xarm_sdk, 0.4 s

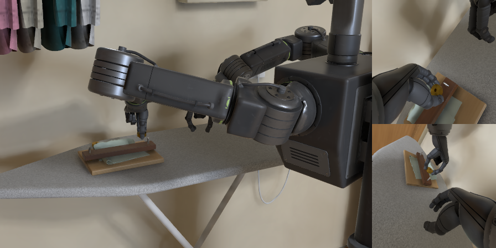R 476 4 961, 0 0 -100, 87 49 0, 30, tips 13 18 104, 20 60 105, 6 60 105, -8 34 55, -18 33 50. L 572 148 954, -1 1 -100, -82 58 1, 21, tips 13 -23 104, 20 -56 105, 6 -56 105, -9 -36 47, -18 -35 43. Base. Camera -429 895 1405, 70 -64 -32, -68 -74 0
right.set_servo_cartesian([475.8, 4.2, 960.8, 180.0, 0.0, 119.4])
right.set_gripper_position(313)
right.move_thumb(12.6, 18.1, 104.0)
right.move_index(20.2, 60.4, 105.4)
right.move_middle(5.8, 60.4, 104.8)
right.move_ring(-8.2, 33.6, 55.3)
right.move_little(-17.8, 33.0, 50.0)
left.set_servo_cartesian([571.6, 148.2, 953.7, 179.4, 0.0, -125.4])
left.set_gripper_position(220)
left.move_thumb(13.3, -22.5, 104.4)
left.move_index(20.3, -55.8, 105.4)
left.move_middle(5.8, -56.2, 105.2)
left.move_ring(-8.8, -35.8, 47.0)
left.move_little(-18.4, -35.1, 43.0)
base.move(0.0, 0.0, 0.0)

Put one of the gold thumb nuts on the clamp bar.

right.set_servo_cartesian([475.6, 4.4, 961.0, 179.9, -0.1, 119.4])
right.set_gripper_position(319)
right.move_thumb(12.8, 17.9, 104.1)
right.move_index(19.8, 61.1, 105.1)
right.move_middle(5.8, 60.6, 104.8)
right.move_ring(-9.1, 33.6, 55.3)
right.move_little(-17.2, 33.0, 50.1)
left.set_servo_cartesian([577.0, 138.3, 954.0, 180.0, 0.2, -123.8])
left.set_gripper_position(62)
left.move_thumb(14.3, -29.5, 102.4)
left.move_index(19.7, -51.2, 104.1)
left.move_middle(4.8, -52.2, 103.2)
left.move_ring(-8.9, -36.0, 46.7)
left.move_little(-17.9, -34.4, 43.0)
base.move(-0.1, -0.1, 0.0)
